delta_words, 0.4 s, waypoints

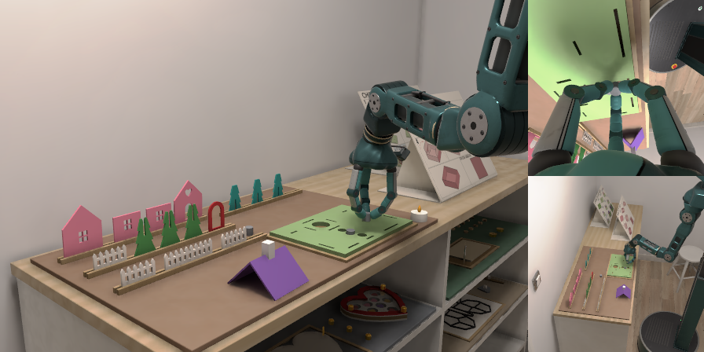R 214 324 1046, -8 99 -8, 7 -8 -99, 11, tips 0 -14 152, 11 7 152, -13 8 152. Base. Camera 1193, 0 23 97, 100 1 0

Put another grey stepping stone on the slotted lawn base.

R left 10 down 14 near 15 tipnear 1 ccw 3 tipleft 1 close 4t500520489i475486482m525485482
